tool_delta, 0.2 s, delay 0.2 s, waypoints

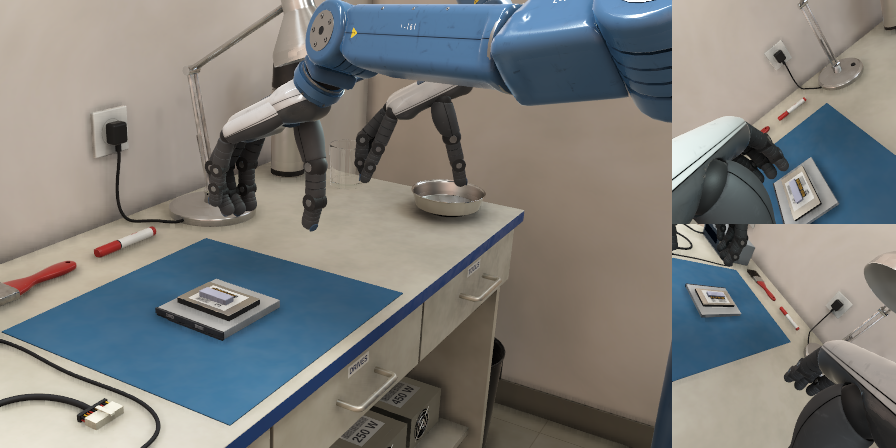R 147 421 1388, 0 100 0, -100 0 6, 136, tips 21 -15 175, 30 149 177, 5 149 178, -18 150 173, -40 147 146. L -69 388 1099, 1 100 0, 83 -1 -56, 90, tips 21 -11 177, 30 -122 178, 5 -122 178, -18 -123 172, -39 -126 155. Camera 562, 1 35 94, 100 -3 0

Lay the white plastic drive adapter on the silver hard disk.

done
